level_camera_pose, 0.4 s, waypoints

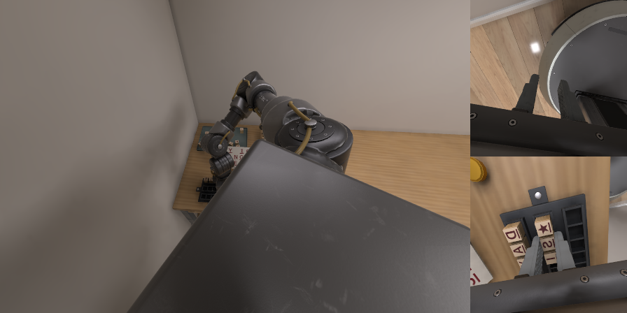R -50 686 333, 0 100 0, -7 0 -100, 19. L -154 1092 -277, 0 100 -1, 53 0 85, 30. Base. Head -58 53. Camera 1572, 0 79 61, 100 0 0
R487672333500600500493500400019 L461773181500600499553500585030 B500500500 E500500

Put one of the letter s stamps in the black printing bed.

R488672333500600500493500400030
